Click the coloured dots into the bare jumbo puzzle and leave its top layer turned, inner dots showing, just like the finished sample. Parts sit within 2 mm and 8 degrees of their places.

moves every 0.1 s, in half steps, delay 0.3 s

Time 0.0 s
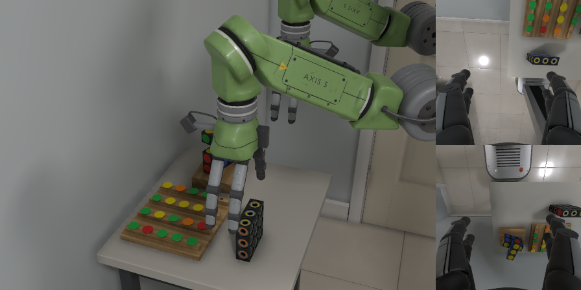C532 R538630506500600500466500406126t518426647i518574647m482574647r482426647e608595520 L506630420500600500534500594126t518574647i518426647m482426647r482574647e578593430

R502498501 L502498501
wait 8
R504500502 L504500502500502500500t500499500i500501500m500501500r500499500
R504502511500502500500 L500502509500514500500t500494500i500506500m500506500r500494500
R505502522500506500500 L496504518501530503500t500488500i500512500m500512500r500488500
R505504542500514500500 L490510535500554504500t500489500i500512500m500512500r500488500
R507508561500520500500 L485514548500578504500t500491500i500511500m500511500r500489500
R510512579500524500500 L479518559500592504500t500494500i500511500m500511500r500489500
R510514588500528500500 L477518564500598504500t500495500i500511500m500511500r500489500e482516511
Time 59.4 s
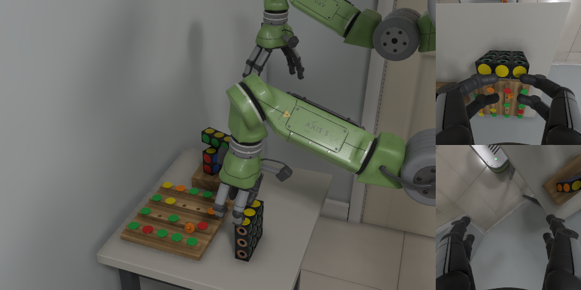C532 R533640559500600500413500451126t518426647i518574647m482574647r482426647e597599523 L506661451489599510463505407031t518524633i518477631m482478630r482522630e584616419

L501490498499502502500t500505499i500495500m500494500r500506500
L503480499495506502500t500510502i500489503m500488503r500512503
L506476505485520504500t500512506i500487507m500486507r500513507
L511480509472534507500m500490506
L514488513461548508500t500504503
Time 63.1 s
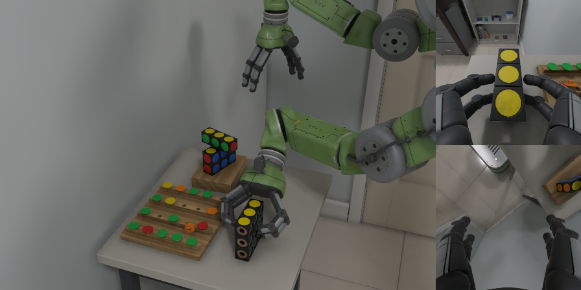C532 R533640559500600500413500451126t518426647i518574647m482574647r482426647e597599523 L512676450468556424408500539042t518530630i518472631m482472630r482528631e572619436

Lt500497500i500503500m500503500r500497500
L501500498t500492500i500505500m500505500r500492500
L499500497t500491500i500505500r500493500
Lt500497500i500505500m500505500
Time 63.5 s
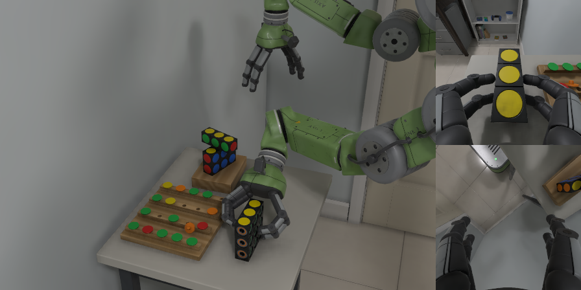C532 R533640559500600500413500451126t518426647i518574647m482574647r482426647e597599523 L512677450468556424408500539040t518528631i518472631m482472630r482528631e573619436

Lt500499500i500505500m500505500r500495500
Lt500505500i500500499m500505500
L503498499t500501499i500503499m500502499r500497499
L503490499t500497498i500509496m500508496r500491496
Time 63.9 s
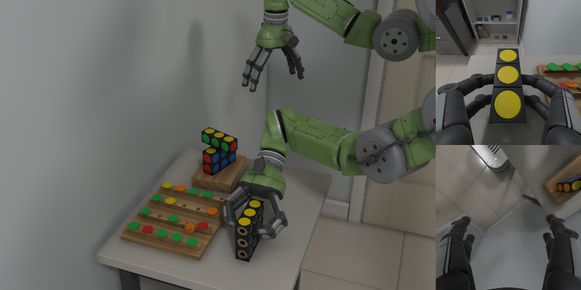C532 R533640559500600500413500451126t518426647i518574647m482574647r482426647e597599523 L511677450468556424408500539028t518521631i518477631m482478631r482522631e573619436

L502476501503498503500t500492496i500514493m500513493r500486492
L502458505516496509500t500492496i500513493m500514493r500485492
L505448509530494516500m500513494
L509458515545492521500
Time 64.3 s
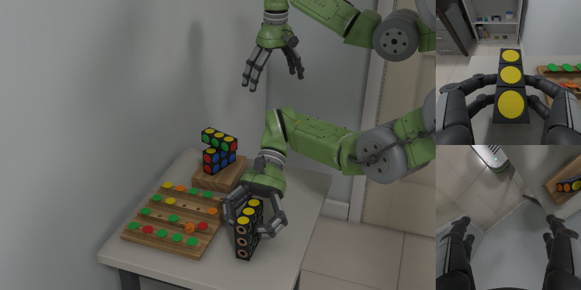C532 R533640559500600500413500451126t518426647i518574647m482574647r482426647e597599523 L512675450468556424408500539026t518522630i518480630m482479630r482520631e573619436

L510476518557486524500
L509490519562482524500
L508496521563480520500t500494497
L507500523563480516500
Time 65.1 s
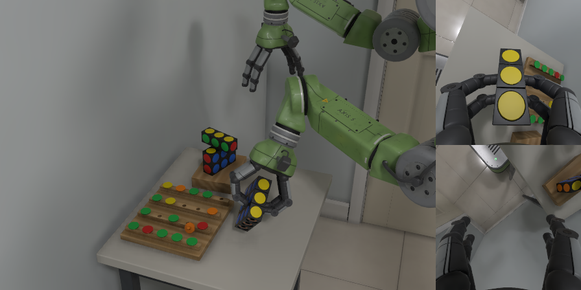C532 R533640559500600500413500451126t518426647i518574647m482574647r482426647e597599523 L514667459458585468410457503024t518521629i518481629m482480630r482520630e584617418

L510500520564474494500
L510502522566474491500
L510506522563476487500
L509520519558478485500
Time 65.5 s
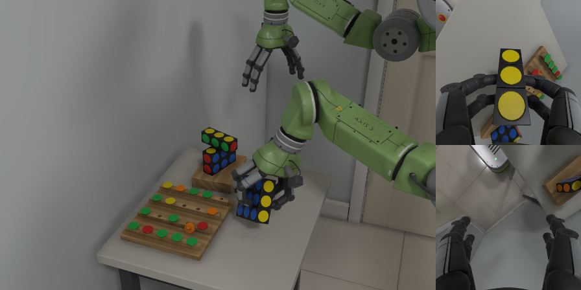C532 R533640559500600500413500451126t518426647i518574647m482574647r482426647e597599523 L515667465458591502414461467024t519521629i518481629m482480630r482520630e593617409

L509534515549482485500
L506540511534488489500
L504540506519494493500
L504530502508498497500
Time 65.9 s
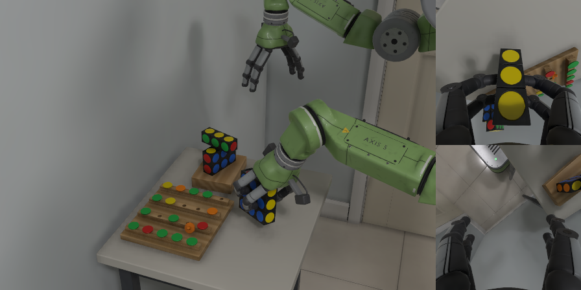C532 R533640559500600500413500451126t518426647i518574647m482574647r482426647e597599523 L517670470463586534420489441024t518521629i518481629m482480630r482520630e603616405

L503518499
L503508499
hold
hold
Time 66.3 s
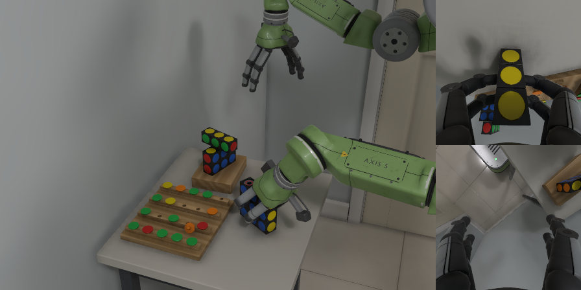C532 R533640559500600500413500451126t518426647i518574647m482574647r482426647e597599523 L517677472464583543423500437024t518521629i518481629m482480630r482520630e606617407

Lt500497499i500506498m500507498r500493498
L503498499t500499500i500501500m500501500r500499500
Lt500501500i500499500m500499500r500501500
Lt500502500i500498500m500499500r500501500
L503496499t500502499i500498499m500498499r500502499
L504492495t500503500i500498500m500498500r500502500
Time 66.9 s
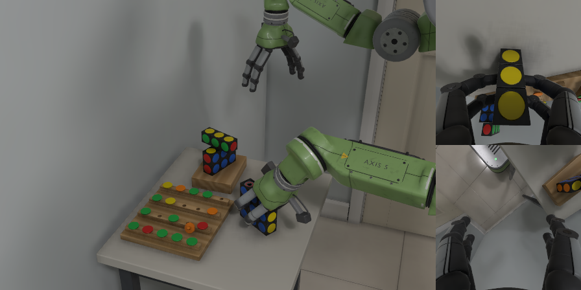C532 R533640559500600500413500451126t518426647i518574647m482574647r482426647e597599523 L517677472464583543422500437025t519522629i518480630m482479630r482520630e606617406

L510478487t500507501i500492500m500492500r500508500
L516464479t500506501
L520454476i500494501
L520454476
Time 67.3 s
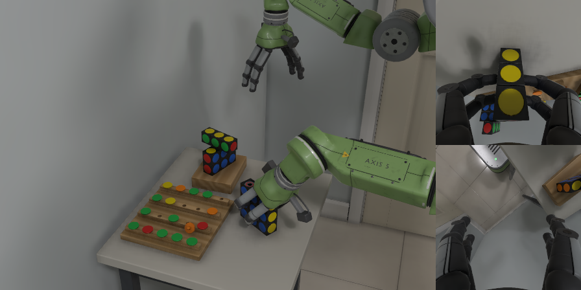C532 R533640559500600500413500451126t518426647i518574647m482574647r482426647e597599523 L518676471465583543422500437031t518525629i518478629m482477630r482523630e606617406

L515464481
L509476486
hold
L503498499
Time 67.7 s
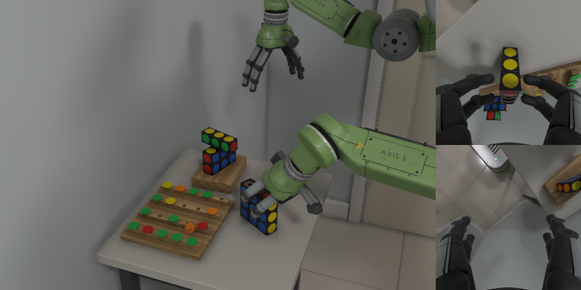C532 R533640559500600500413500451126t518426647i518574647m482574647r482426647e597599523 L522667467464583543422500437043t519530630i518471630m482470630r482530630e612614405

hold
hold
L501488498t500495500i500503500m500502500r500497500
L501476498t500493500i500505500m500505500r500495500
L496464498499498497500
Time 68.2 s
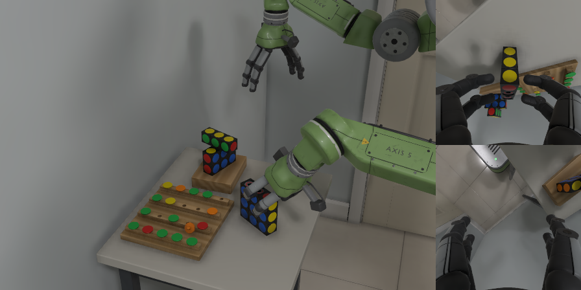C532 R533640559500600500413500451126t518426647i518574647m482574647r482426647e597599523 L522665466464583543422500437044t519530630i518471630m482470630r482530630e614612405

L487460499498496495500i500504500m500505500r500495500
L463472498494488489500t500502500i500501500m500501500r500499500
L439490498489480482500t500499499i500506498m500505498r500494498
L415502498483472475500t500499500i500501500m500502500r500499500
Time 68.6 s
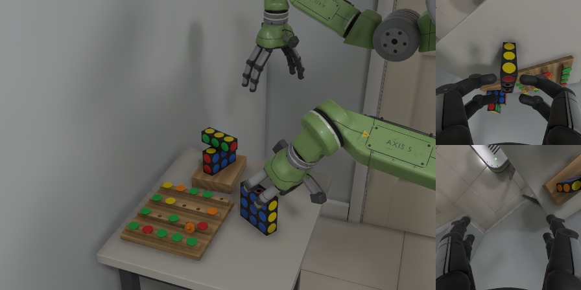C532 R533640559500600500413500451126t518426647i518574647m482574647r482426647e597599523 L522660465465583543423500436033t519524630i518475630m482474630r482526630e613612405

L402510497480466471500t500498500i500505499m500505499r500495499
L397528494478462472500t500500501i500498501m500499501r500501501
L400546493477462474500t500500501m500499501
L413558493479466479500
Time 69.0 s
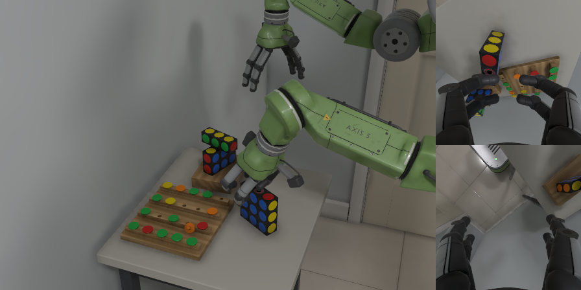C532 R533640559500600500413500451126t518426647i518574647m482574647r482426647e597599523 L508659465472591531434505425029t519523630i518478630m482478629r482522630e598614413

L430562494481472485500
L456558495486482491500
L479546497493490497500
L496532498
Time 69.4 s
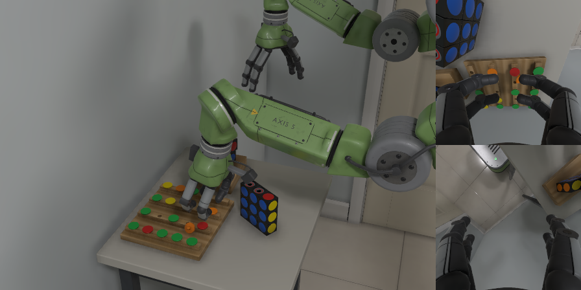C532 R532640559500600500413500451126t518426647i518574647m482574647r482426647e597599523 L488669462485598511457503410030t519523631i518477630m482477630r482522630e571613425

L502518501
L504508500
hold
hold
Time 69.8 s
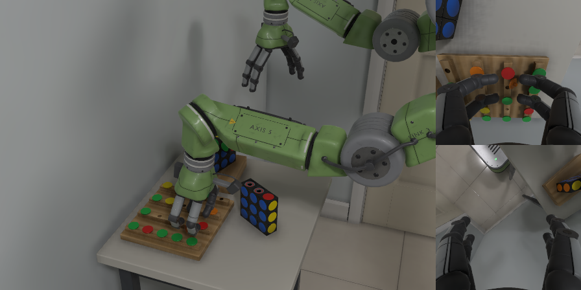C532 R533640559500600500413500451126t518426647i518574647m482574647r482426647e597599523 L483678462488599505463500407030t519523631i518477630m482477630r482523630e562614428

hold
L502504501t500494500i500505500m500505500r500495500
L504508502i500510500
Li500505500
Lt500497500i500505500m500505500r500495500
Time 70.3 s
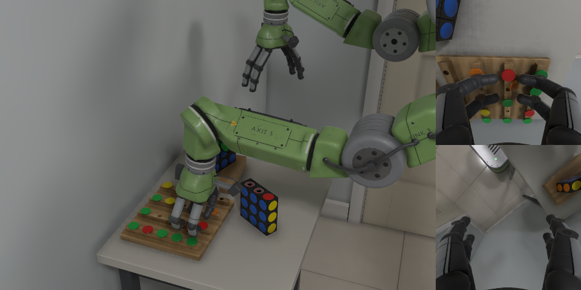C532 R533640559500600500413500451126t518426647i518574647m482574647r482426647e597599523 L484678462487599505463500407030t519523631i518477630m482477630r482523630e563614428

Lt500503500i500499500m500505500r500495500
Lt500502500i500501500m500502500r500498500
Lt500500499i500504498m500501499r500499499
Lt500495498i500508497m500505498r500495498
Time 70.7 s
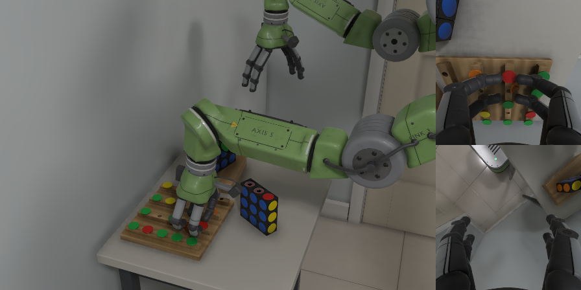C532 R533640559500600500413500451126t518426647i518574647m482574647r482426647e597599523 L484679462487599505463500407019t519518631i518483631m482483630r482517630e563614428

Lm500504498r500496498
hold
Lt500495498i500506498m500502499r500498499
L501498498i500507498m500502499r500498499
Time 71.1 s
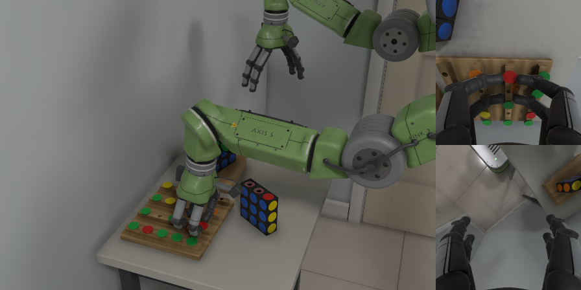C532 R533640559500600500413500451126t518426647i518574647m482574647r482426647e597599523 L484679462487599505463500407018t519519630i518485630m482486630r482514630e563614428

L501486498
L503468499
L508440502
L519420507
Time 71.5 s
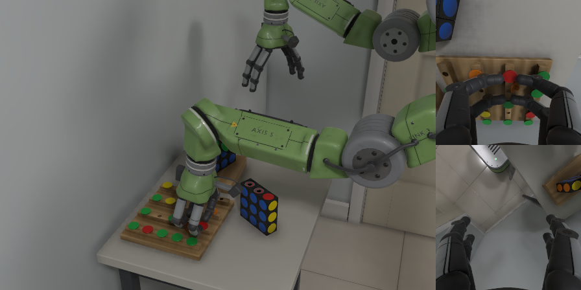C532 R533640559500600500413500451126t518426647i518574647m482574647r482426647e597599523 L484679462487599505463500407017t519518631i518485630m482490628r482510628e563614428

L543414516
L567422522
L586446529
L595472533
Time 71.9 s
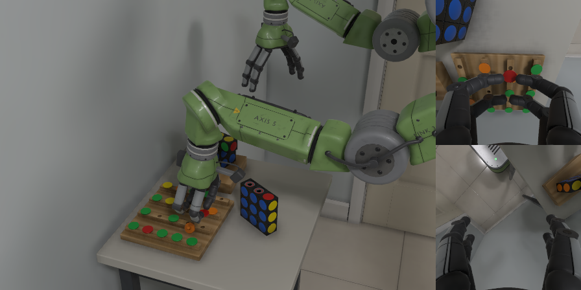C532 R533640559500600500413500451126t518426647i518574647m482574647r482426647e597599523 L485668463487599505463500407017t519518631i518485631m482491628r482509628e564611428

L591492531
L579502525
L554510516
L529514509
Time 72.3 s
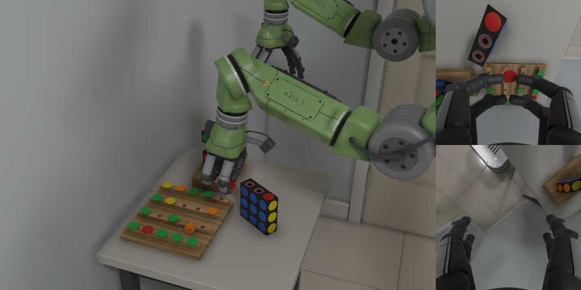C532 R533640559500600500413500451126t518426647i518574647m482574647r482426647e597599523 L501657469486599505463500407017t519518631i518485631m482491628r482509628e574608425

L512514503
L504508500
hold
L503500499
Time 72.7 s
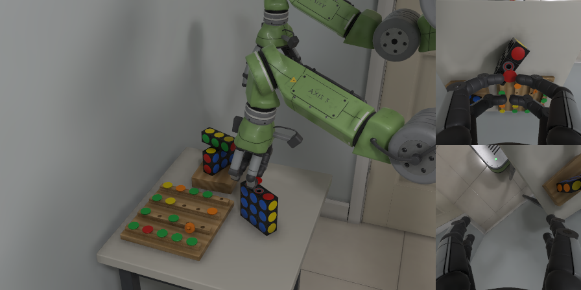C532 R533640559500600500413500451126t518426647i518574647m482574647r482426647e597599523 L513658473487599505463500407017t519518631i518485631m482491628r482509628e580608422

hold
hold
L503504497
L503508497
L503514497i500507496
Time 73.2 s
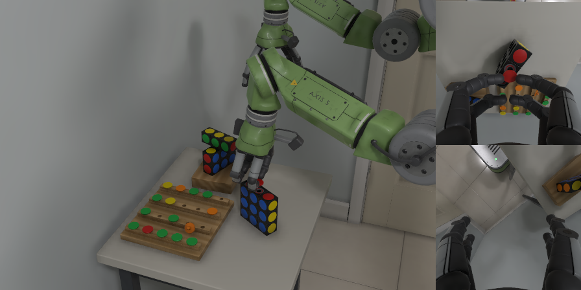C532 R533640559500600500413500451126t518426647i518574647m482574647r482426647e597599523 L513659473487599505463500407017t519518631i518485631m482491628r482509628e581609422

L503516497
L503514499
L503510499
hold
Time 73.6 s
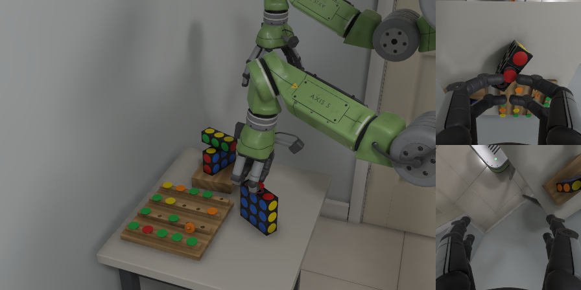C532 R533640559500600500413500451126t518426647i518574647m482574647r482426647e597599523 L514662473487599505463500407016t519518631i518486631m482491628r482509628e581609421

hold
hold
Lt500498499i500504498
L501502498t500499500i500501500
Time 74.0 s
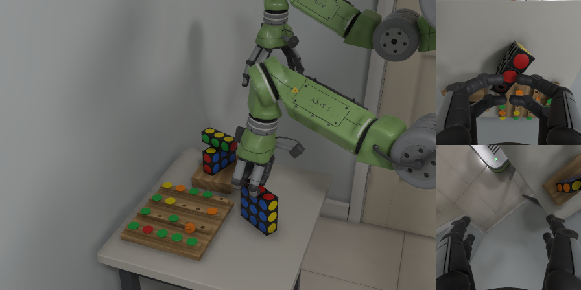C532 R533640559500600500413500451126t518426647i518574647m482574647r482426647e597599523 L514664473487599505463500407016t519518631i518486631m482491628r482509628e581610421

Lt500501500i500499500m500499500r500501500
Lt500502500i500498500m500498500r500502500
Lt500503500i500497500m500497500r500503500
Lt500504500i500496500m500496500r500504500
L503498499t500508502i500490501m500490502r500510502
L502496501t500508502i500490500m500490502r500510502
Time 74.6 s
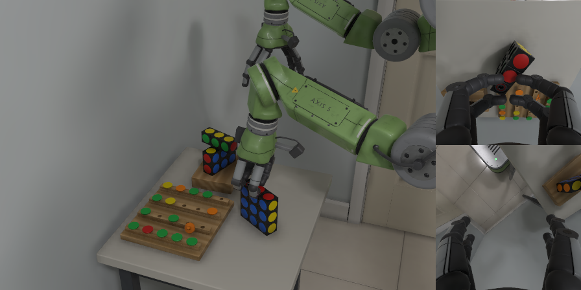C532 R533640559500600500413500451126t518426647i518574647m482574647r482426647e597599523 L514664473487599505463500407017t519518630i518485631m482490628r482510628e581610421

L502492505503500499500m500492502r500508502
L504490511505500498500i500499500
L504492515507500499500t500498499m500498501r500502501
L504498520508500497500t500496499i500502500
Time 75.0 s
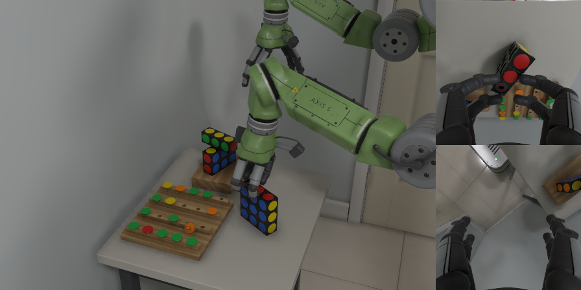C532 R533640559500600500413500451126t518426647i518574647m482574647r482426647e597599523 L514663473487599505463500407031t519525631i518477631m482482629r482518629e581610421

L503508512t500496499
L503516503
L503518499
L503520499t500500501
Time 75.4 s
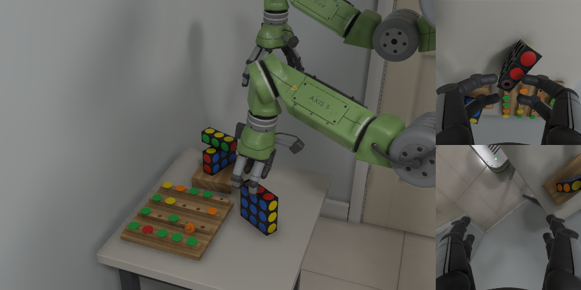C532 R533640559500600500413500451126t518426647i518574647m482574647r482426647e597599523 L514662476489599509463504407033t519526631i518476631m482478630r482522630e581610422

hold
Lt500501503
Lt500501504
Lt500501505
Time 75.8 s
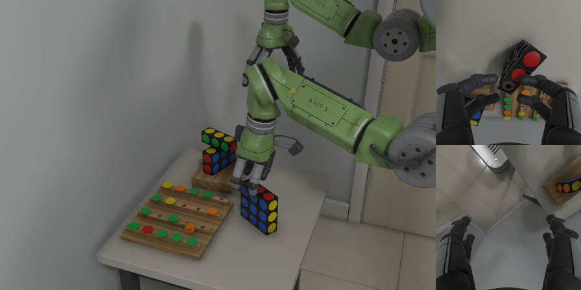C532 R533640559500600500413500451126t518426647i518574647m482574647r482426647e597599523 L514664477489599510463505407030t518522628i518476631m482478630r482522630e580610422

Lt500501506
L504506502
L504496502t500502506
L498486499t500502505
L491476496
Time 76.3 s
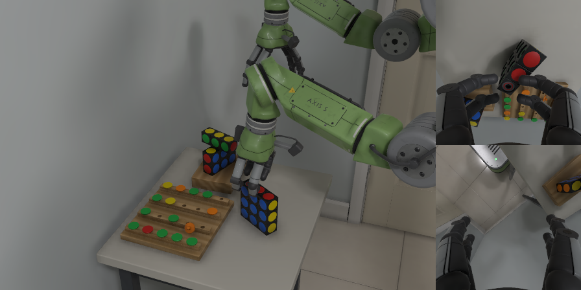C532 R533640559500600500413500451126t518426647i518574647m482574647r482426647e597599523 L514664477489599509463504407030t519522628i518476631m482478630r482522630e580610422

L469474490t500501501
L446478484499500502500t500499497
L422486477
L407494473497500501500
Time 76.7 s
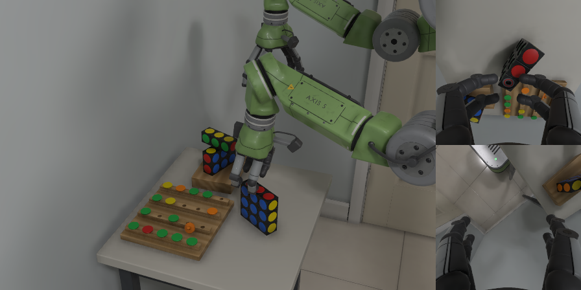C532 R533640559500600500413500451126t518426647i518574647m482574647r482426647e597599523 L513662477490599510463505407032t519524634i518476631m482478630r482522630e580609422

L401498472
L401500472497500503500r500501500
L401500472
L401504472498500504500
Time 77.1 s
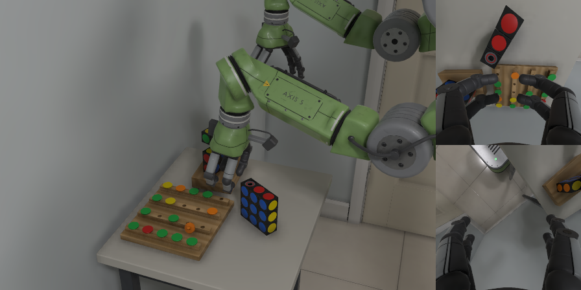C532 R533640559500600500413500451126t518426647i518574647m482574647r482426647e597599523 L499659472489599509463504407031t519523631i518476631m482478630r482522630e571608427

L402520473498500504500
L405540472
L411558474497500503500
L422564477
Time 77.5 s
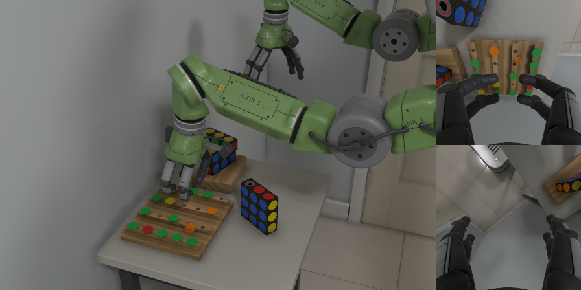C532 R533640559500600500413500451126t518426647i518574647m482574647r482426647e597599523 L478659466489599507462503407031t519523631i518477631m482478630r482523630e555606431

L449560485
L475548493
L493532497
L501518498500500504500
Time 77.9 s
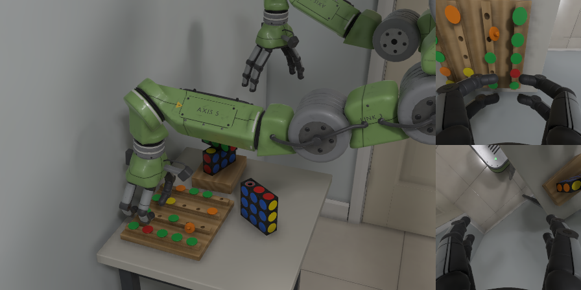C532 R533640559500600500413500451126t518426647i518574647m482574647r482426647e597599523 L459670460489599506462501407031t519523631i518477631m482478630r482523630e539604433

L503508499
L504504500499500502500
hold
hold
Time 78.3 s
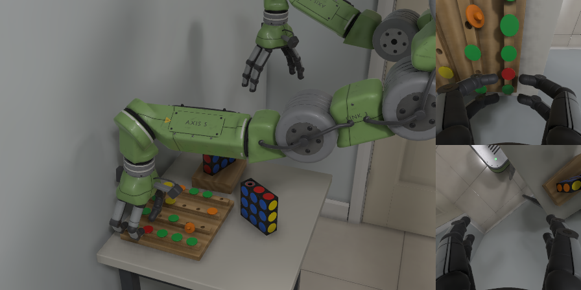C532 R533640559500600500413500451126t518426647i518574647m482574647r482426647e598599523 L455678459488599506462501407031t519523631i518477631m482478630r482523630e536605434

L501504503t500497499i500503500m500502500r500497500
L500506504t500495499i500508500m500505500r500492500
L501504503t500495500i500510500r500490500
Li500505500m500505500r500495500
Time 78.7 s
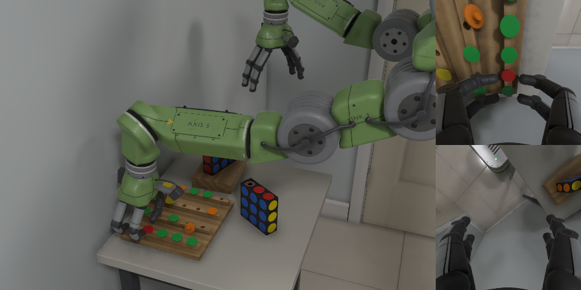C532 R533640559500600500413500451126t518426647i518574647m482574647r482426647e597599523 L455678459487599505462500407031t519523631i518477631m482478630r482523630e537606434

L503500499t500498500i500504500m500505500r500496500
Lt500503500i500500499m500505500
Lt500500499i500504498m500502499r500497499
Lt500498499i500506497m500502498r500496498
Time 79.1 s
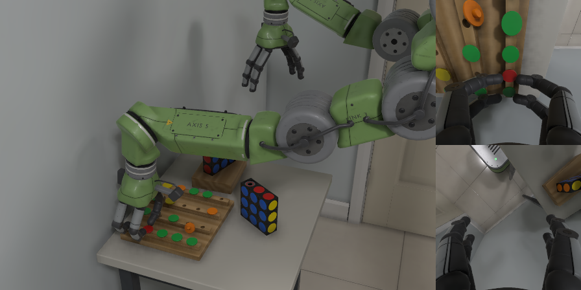C532 R533640559500600500413500451126t518426647i518574647m482574647r482426647e597599523 L455679460487599505462500407018t519518631i518484631m482482630r482515630e536606434

hold
Lt500495499i500506499m500503499r500495499
Lr500496499
L503498499i500506498
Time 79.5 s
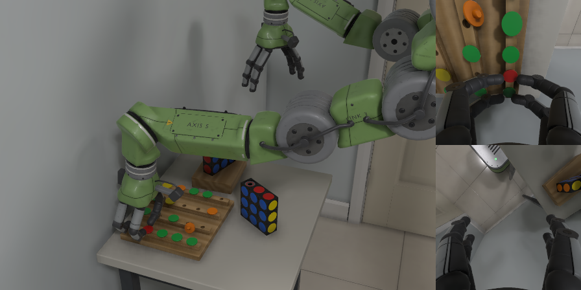C532 R533640559500600500413500451126t518426647i518574647m482574647r482426647e597599523 L455679460487599505462500407018t519519630i518486630m482486629r482512630e536606434

L503494499t500496498
L503482499
L504456500t500495497i500508496m500502499r500499499
L510430502t500496498i500506498m500500501r500501501
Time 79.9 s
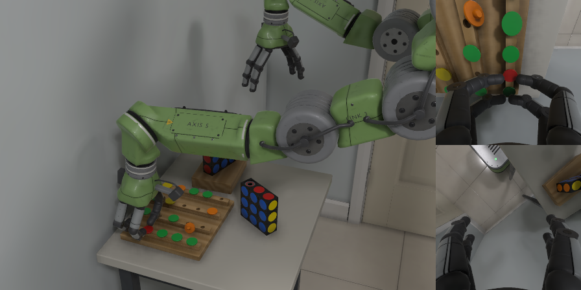C532 R533640559500600500413500451126t518426647i518574647m482574647r482426647e597599523 L455679460487599505462500407017t519519631i518486631m482489628r482508628e536605434

L529414509t500497498i500505498m500499501r500502501
L551410515t500496498i500506498r500501501
L571422522m500500499e549500498
L587442527i500506497r500499499
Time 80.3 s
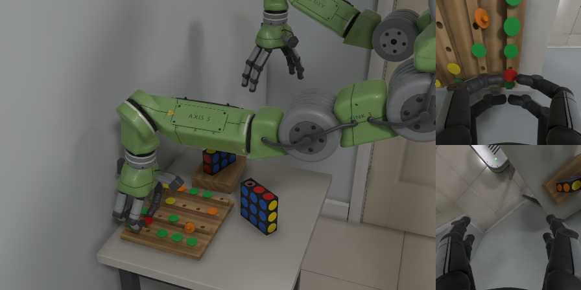C532 R532640559500600500413500451126t518426647i518574647m482574647r482426647e597599523 L456671460487599505462500407017t519519631i518486631m482490628r482507628e538604434

L596468531t500495497i500507496m500501499
L598486532
L598498532
L596500531m500501500r500499500
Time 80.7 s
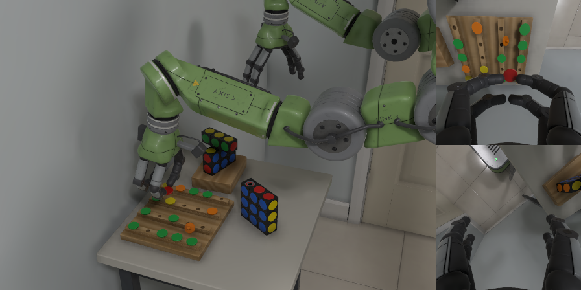C532 R533640559500600500413500451126t518426647i518574647m482574647r482426647e597599523 L469656465486599505462500407016t519519631i518486631m482489628r482508629e549604433

L598500530
L597502529
L587508527i500507497
L571516522
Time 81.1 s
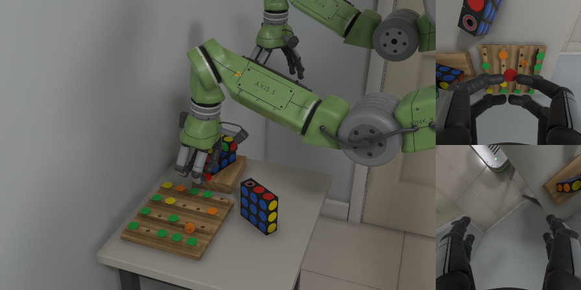C532 R533640559500600500413500451126t518426647i518574647m482574647r482426647e597599523 L489654472486599505462500407016t519519631i518486631m482490628r482507628e563606431

L549522514i500506497m500499500r500501500
L525524507t500496498i500505498m500498501r500502501
L510518502t500497498i500504498m500497501r500503501
L504512500
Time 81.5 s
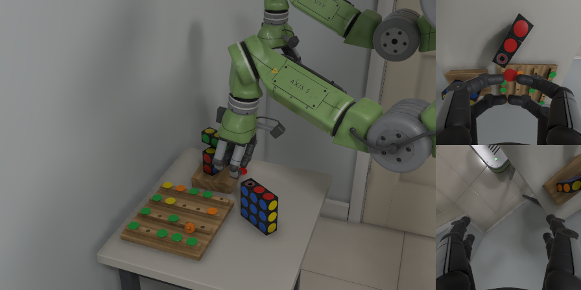C532 R533640559500600500413500451126t518426647i518574647m482574647r482426647e597599523 L506655478486599505462500407016t519519631i518486631m482491628r482507628e574607427

L503506499
hold
hold
L502502501494500499500
